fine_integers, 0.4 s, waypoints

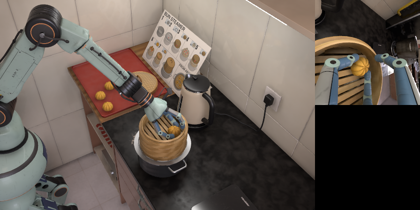R 531 -329 204, 47 -58 -66, -46 -80 38, 46, tips 0 -32 147, 24 14 146, -28 17 147. Base. Camera 38 -1018 1159, 36 61 -70, 86 -51 0
53115,-32863,20366,24217,-4405,8447,4584,0,-3184,14668,2430,1397,14594,-2839,1662,14683,0,0,0

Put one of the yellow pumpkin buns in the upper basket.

53115,-32863,20266,24217,-4395,8444,2822,0,-2684,14550,2121,1233,14530,-2213,1199,14571,-8,-7,0
